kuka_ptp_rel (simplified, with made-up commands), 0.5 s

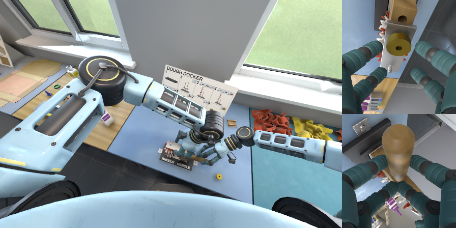R joints 62 64 -109 104 137 -46 -151, 291 -136 100, -29 77 -57, -74 20 64, 20, tips 19 -18 130, 19 18 131, -19 4 131, -19 -8 131. L joints 93 -7 -111 98 -86 89 -80, 305 -27 188, 1 36 -93, -100 5 1, 36, tips 19 26 131, 19 -26 131, -19 -23 131, -19 23 130. Torso joints 814. Base. Camera 125 2 702, 56 4 -83, 6 -100 0

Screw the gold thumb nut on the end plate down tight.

R: PTP_REL {A1 0.15, A2 0.20, A3 -0.01, A4 0.26, A5 -0.08, A6 -0.04, A7 0.15}
R: GRIP(5.1)
L: PTP_REL {A1 -1.78, A2 9.30, A3 2.31, A4 -0.24, A5 11.64, A6 -9.07, A7 47.19}
L: GRIP(35.3)
L: SET_middle({middle_x 0.0, middle_y -1.0, middle_z 0.0})
L: SET_ring({ring_x 0.0, ring_y 1.1, ring_z 0.0})
SET_torso({t1 -1.3})
